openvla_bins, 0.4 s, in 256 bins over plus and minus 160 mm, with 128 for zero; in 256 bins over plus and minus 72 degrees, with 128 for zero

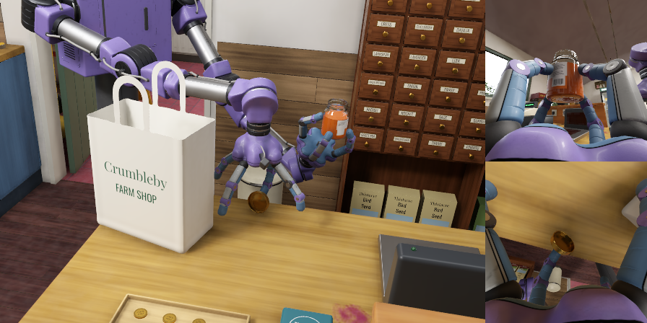R 37 89 1356, -2 90 43, -78 -28 56, 195, tips 0 -137 159, 139 0 161, 0 138 162, -30 1 180. L 263 -104 1474, 26 -48 -84, -86 -50 2, 71, tips 0 44 179, 45 -1 178, 0 -47 178, -43 0 178. Camera 732, 4 -90 -44

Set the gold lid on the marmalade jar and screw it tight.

122 130 120 128 126 127 255 128 128 128 128 128 128 128 128 128 128 128 128 128 128 128 128 128 128 74 128 128 128 128 128 128 128 128 128 128 128 128
